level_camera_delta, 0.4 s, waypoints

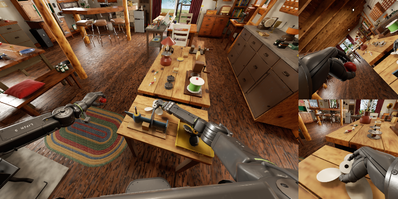R 45 659 521, -60 79 15, 23 0 97, 31, tips 13 9 105, 12 70 106, 5 37 62, -8 34 56, -18 33 50. L -279 443 394, 24 79 56, -31 62 -73, 25, tips 13 -20 104, 19 -57 105, 5 -57 105, -8 -36 47, -18 -35 43. Base. Camera 715, 0 74 67, 100 0 0

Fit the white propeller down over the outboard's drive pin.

R500501500500500500492t500505500i500493500m500500500r500500499l501499500 L500500500499500500486t502482495i499509498m501508497r500501500l501501501 B500500500
